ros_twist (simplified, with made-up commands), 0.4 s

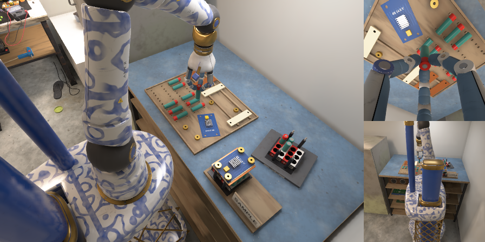R 443 120 1025, -1 0 -100, -12 99 0, 14, tips 0 -14 146, 14 8 147, -13 7 147. Base. Camera 16 -317 1597, 38 48 -79, 79 -61 2

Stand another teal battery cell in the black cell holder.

twist: {linear: {x: 0.098, y: -0.216, z: 0.000}, angular: {x: -0.01, y: -0.01, z: 0.18}}
gripper: {position: 0.001}
thumb: {thumb_x: 0.000, thumb_y: 0.000, thumb_z: 0.000}
index: {index_x: 0.000, index_y: 0.000, index_z: 0.000}
middle: {middle_x: 0.000, middle_y: 0.000, middle_z: 0.000}
cmd_vel: {linear: {x: 0.000, y: 0.000}, angular: {z: 0.000}}
